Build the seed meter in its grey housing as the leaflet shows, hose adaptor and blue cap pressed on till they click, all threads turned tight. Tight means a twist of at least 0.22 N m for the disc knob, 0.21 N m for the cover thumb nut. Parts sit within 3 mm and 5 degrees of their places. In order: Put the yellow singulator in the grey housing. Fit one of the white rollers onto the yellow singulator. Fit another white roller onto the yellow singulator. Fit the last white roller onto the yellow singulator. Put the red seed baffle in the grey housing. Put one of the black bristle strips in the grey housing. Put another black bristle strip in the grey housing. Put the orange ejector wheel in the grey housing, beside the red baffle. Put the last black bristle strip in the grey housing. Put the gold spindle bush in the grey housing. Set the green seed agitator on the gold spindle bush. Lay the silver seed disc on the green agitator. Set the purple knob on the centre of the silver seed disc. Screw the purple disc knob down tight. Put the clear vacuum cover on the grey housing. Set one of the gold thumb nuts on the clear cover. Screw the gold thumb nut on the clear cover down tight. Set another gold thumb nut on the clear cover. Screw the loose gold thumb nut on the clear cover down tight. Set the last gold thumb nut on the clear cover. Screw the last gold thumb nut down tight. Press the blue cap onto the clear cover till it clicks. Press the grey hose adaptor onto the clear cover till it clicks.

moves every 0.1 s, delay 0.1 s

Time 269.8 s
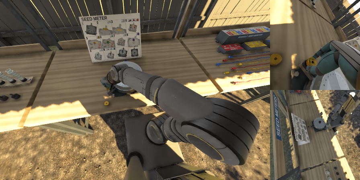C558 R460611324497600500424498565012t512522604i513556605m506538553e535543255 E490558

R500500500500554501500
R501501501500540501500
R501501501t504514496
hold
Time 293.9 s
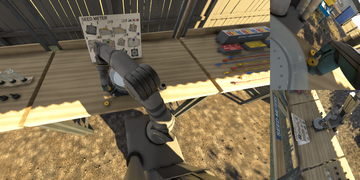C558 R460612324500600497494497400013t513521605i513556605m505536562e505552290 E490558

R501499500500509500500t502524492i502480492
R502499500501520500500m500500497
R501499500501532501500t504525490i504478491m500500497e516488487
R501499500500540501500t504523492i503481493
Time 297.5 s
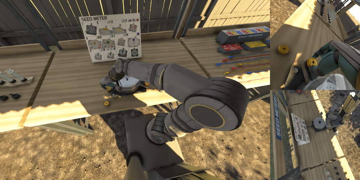C558 R460612323497600501401497516009t507525603i515554605m505538552e541541269 E490558

hold
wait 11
Rt512525490i502477490
Rt501500500i500499500
Rt500499500i499501500
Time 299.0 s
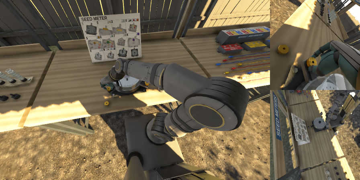C558 R460612324497600501401497516010t507524604i518555605m505538552e541541269 E490558

Rt500499500i498502500
Rt501499500i499502500
Rt501498500i499502500
Rt503491500i498509500m500499504
Rt505492500m500500505
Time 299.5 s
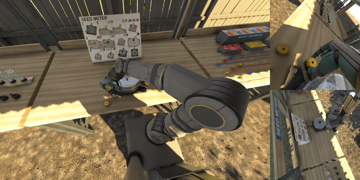C558 R460612324497600501402497517015t507520604i515558605m505538553e541541269 E490558

Rt504495500i498505500m500500505
Rt503500500i499500500m500500505
R501498500i499498500m500499504
R501494499500499500500m500499504
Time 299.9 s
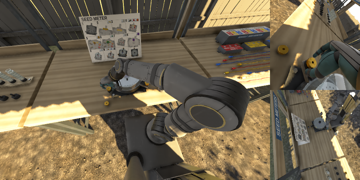C558 R460612323497600501402497517025t511514604i513565605m505538558e541541269 E490558

R500492493500494500500
R497493482500485500500
R494500469499475499500t501500501
R492510457499466499500
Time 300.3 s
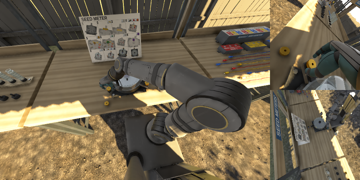C558 R460610320497600501400497507022t512515604i513563605m505537562e542542269 E490558

R493517457499466500500t501498500i500502500
R495518464500472500500
R497513478500482500500t500498500
R499507490500491500500
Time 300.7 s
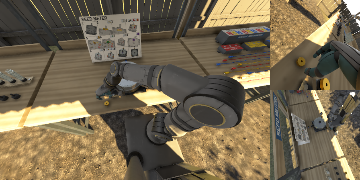C558 R457615306498600500404498471025t513514604i513565605m505537562e540541271 E490558

hold
hold
hold
R501506502499500500500
